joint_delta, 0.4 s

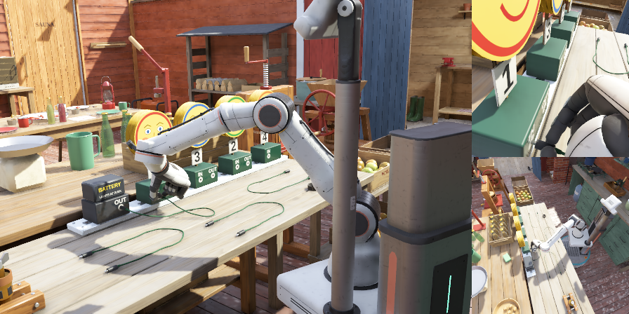R joints -41 33 81 -72 81 120, 695 319 45, 44 13 -89, 29 -96 0, 0, tips 25 51 155, 26 78 157, 10 63 90, -14 60 81, -31 59 73. Torso joints 353. Base. Camera -825 866 609, 84 -47 -26, -50 -87 -3

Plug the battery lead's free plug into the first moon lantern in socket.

R503511481501505490500t504530482i506472480m500501499r500501499l500501500 B500500500
